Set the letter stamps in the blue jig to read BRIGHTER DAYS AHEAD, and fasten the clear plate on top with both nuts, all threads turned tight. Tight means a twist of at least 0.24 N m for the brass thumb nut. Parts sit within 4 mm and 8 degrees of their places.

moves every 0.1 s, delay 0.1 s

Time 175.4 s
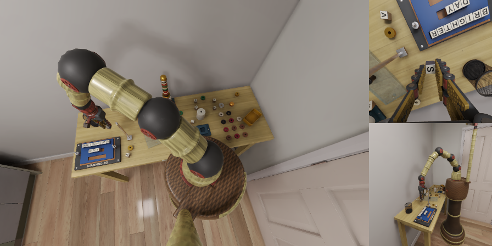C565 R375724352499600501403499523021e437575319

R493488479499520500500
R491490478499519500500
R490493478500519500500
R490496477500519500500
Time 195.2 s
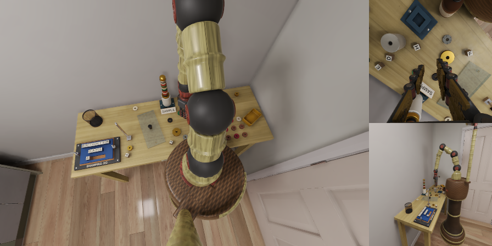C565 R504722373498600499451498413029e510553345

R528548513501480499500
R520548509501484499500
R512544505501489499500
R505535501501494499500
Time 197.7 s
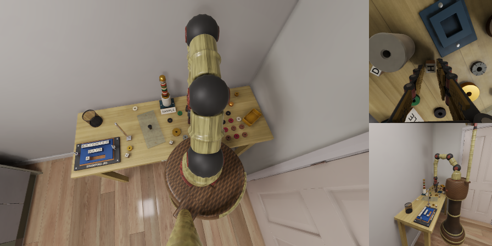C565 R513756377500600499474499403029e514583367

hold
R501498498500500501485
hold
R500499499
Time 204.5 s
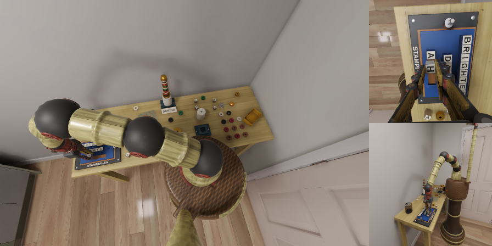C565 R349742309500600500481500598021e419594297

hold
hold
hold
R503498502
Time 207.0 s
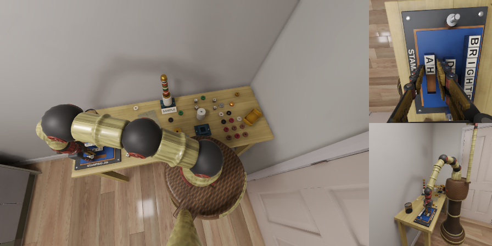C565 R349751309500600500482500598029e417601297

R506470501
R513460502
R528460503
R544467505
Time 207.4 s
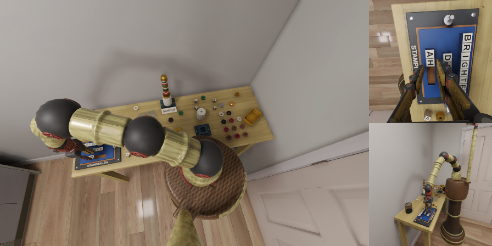C565 R351741310500600501482499598029e421592297

R554475508500501499500
R554477511
R554480513500501499500
R554482515500502499500
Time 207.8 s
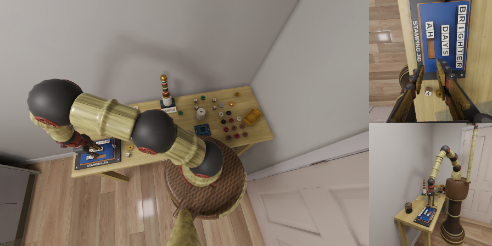C565 R372729313499600501483499599029e433572300

R554484517e520475513
R554485519500501499500
R554487522500501499500
R554488524500502499500
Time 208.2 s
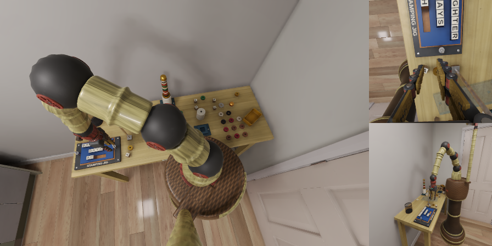C565 R394723320499600501485499599029e444560305

R553490526
R551492527500501499500
R551494528500501499500
R550495530
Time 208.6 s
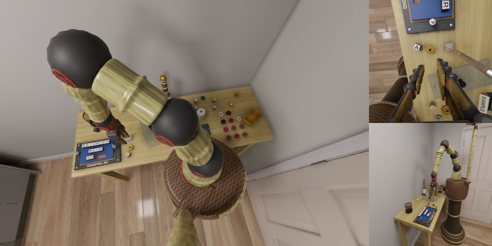C565 R415720331500600500487500599029e455554313

R549496532500502500500
R548498534
R547499535501502499500
R547500535
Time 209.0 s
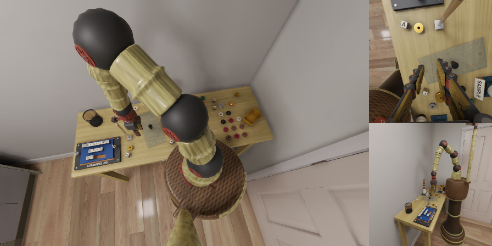C565 R434719344499600500489500599029e466552322

R546500536501501499500
R546501537500501500500
R546503537500502500500
R546504538
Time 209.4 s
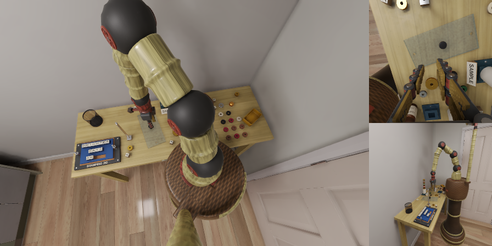C565 R450719356499600500491500600029e474552330

R545504538501501499500
R544504538501501499500
R544505538501502499500
R544507538
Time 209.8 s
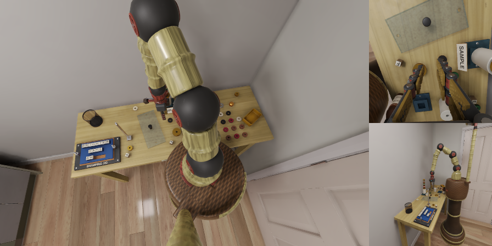C565 R471722373499600500493500600029e489555343

R543507539501501499500
R542508539501501499500
R541508540501502499500
R541509540
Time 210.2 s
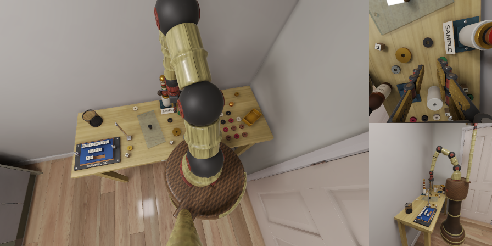C565 R488725389500600500495500600029e500560353

R540510540501501499500
R540512539501501499500
R540512540
R539513541501501500500
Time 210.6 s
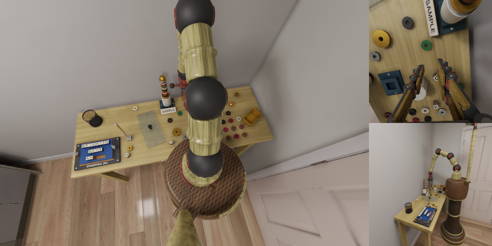C565 R505730405500600500497500600029e511568362

R537516540
R534520536501501499500
R524526525
R513530514e507531522
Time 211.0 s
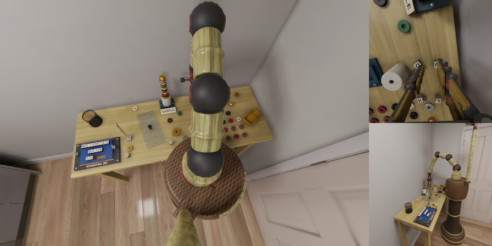C565 R519738421500600500498500600029e519579370

R504526504
R501516500
R500506499
hold
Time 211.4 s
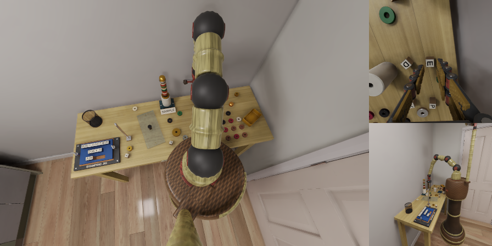C565 R521747423500600500498500600029e520585373

hold
hold
hold
hold
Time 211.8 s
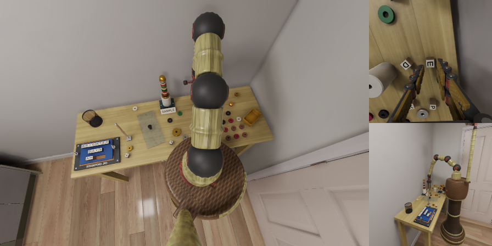C565 R521748423500600501498499600029e520586374

R499498498
R498498497
hold
hold
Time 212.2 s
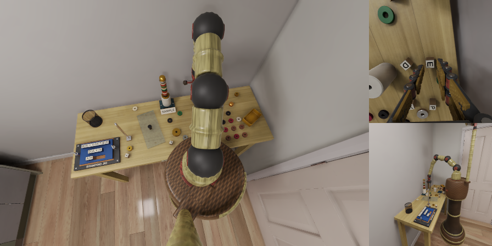C565 R521748423500600501498500600029e520586374

hold
R501504499
R501510499
R501514498
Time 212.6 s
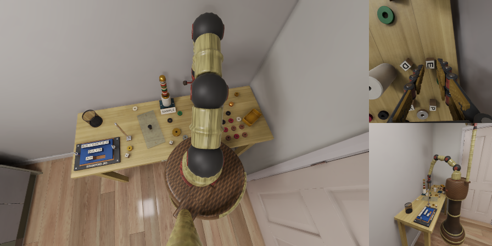C565 R521749423500600500498500600029e520586375

R501513499
R501510498
R500506498
R500502498
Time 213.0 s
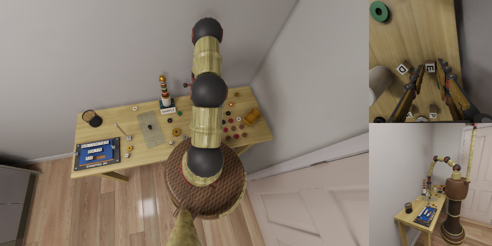C565 R521755423500600500498500600029e520592376

R500500498
hold
R500498499500500500485
hold
hold
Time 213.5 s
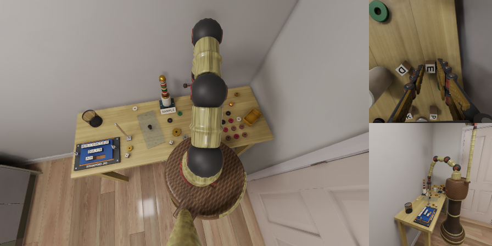C565 R521756423501600500498500600029e520592377

hold
hold
hold
hold
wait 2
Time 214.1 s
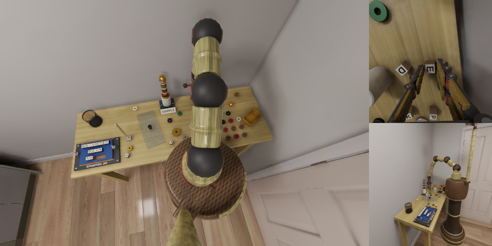C565 R521756423501600500498500600024e520592377

hold
hold
hold
hold
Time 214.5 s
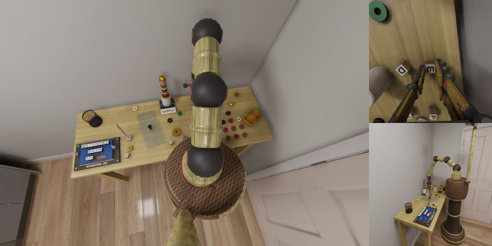C565 R521756423501600500498500600022e520592377

hold
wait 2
R501491498
R499482497
R494468492
